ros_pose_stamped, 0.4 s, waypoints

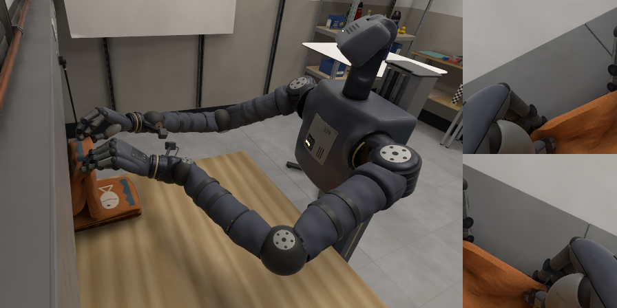R 776 -98 206, 79 49 -37, 36 13 92, 0, tips 19 37 124, 22 55 127, 1 50 126, -12 47 122, -27 49 109. L 749 21 207, 92 -10 -38, -38 -3 -92, 1, tips 19 -35 124, 22 -54 127, 3 -48 126, -12 -47 121, -32 -67 113. Base. Camera 617 632 637, -28 -78 -55, -96 27 11
right_pose: {position: {x: 0.7758, y: -0.0983, z: 0.2057}, orientation: {x: 0.429, y: 0.709, z: 0.499, w: 0.252}}
right_gripper: {position: 0.0001}
right_thumb: {thumb_x: 0.0188, thumb_y: 0.0374, thumb_z: 0.1244}
right_index: {index_x: 0.0220, index_y: 0.0550, index_z: 0.1270}
right_middle: {middle_x: 0.0015, middle_y: 0.0499, middle_z: 0.1259}
right_ring: {ring_x: -0.0125, ring_y: 0.0468, ring_z: 0.1218}
right_little: {little_x: -0.0271, little_y: 0.0492, little_z: 0.1094}
left_pose: {position: {x: 0.7488, y: 0.0211, z: 0.2068}, orientation: {x: -0.576, y: 0.597, z: -0.430, w: 0.356}}
left_gripper: {position: 0.0013}
left_thumb: {thumb_x: 0.0192, thumb_y: -0.0348, thumb_z: 0.1235}
left_index: {index_x: 0.0222, index_y: -0.0538, index_z: 0.1267}
left_middle: {middle_x: 0.0030, middle_y: -0.0485, middle_z: 0.1264}
left_ring: {ring_x: -0.0123, ring_y: -0.0468, ring_z: 0.1211}
left_little: {little_x: -0.0321, little_y: -0.0671, little_z: 0.1131}
base: {forward: 0.0000, left: 0.0000, turn_left: 0.000}

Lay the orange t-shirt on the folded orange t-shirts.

right_pose: {position: {x: 0.7825, y: -0.0982, z: 0.2009}, orientation: {x: 0.414, y: 0.696, z: 0.520, w: 0.273}}
right_gripper: {position: 0.0000}
right_thumb: {thumb_x: 0.0222, thumb_y: 0.0816, thumb_z: 0.0979}
right_index: {index_x: 0.0177, index_y: 0.0226, index_z: 0.1111}
right_middle: {middle_x: 0.0054, middle_y: 0.0376, middle_z: 0.1188}
right_little: {little_x: -0.0279, little_y: 0.0500, little_z: 0.1094}
left_pose: {position: {x: 0.7553, y: 0.0222, z: 0.2022}, orientation: {x: -0.557, y: 0.588, z: -0.444, w: 0.382}}
left_gripper: {position: 0.0000}
left_thumb: {thumb_x: 0.0217, thumb_y: -0.0759, thumb_z: 0.1001}
left_index: {index_x: 0.0179, index_y: -0.0269, index_z: 0.1132}
left_middle: {middle_x: 0.0058, middle_y: -0.0347, middle_z: 0.1179}
left_little: {little_x: -0.0319, little_y: -0.0670, little_z: 0.1131}
base: {forward: 0.0000, left: 0.0000, turn_left: 0.001}
